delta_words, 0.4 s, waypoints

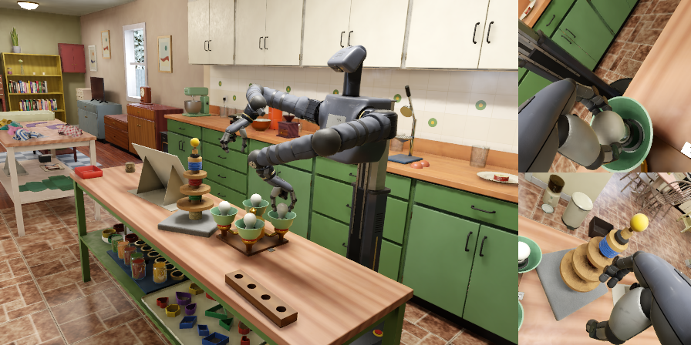R -94 332 1634, 0 100 0, -94 0 -33, 55, tips 14 12 124, 24 82 125, 6 82 125, -10 40 66, -22 39 60. L 109 519 1422, -1 100 1, -98 0 -19, 41, tips 16 -18 124, 24 -74 125, 6 -74 125, -10 -43 56, -22 -41 51. Base. Camera 663, 1 26 97, 100 -3 0

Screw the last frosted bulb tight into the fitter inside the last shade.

R right 0 open 1t500500500i500500500m500500500r500500500l500500500 L up 1 away 1 cw 45 close 15t498494499i500503499m500504499r500500500l501501501
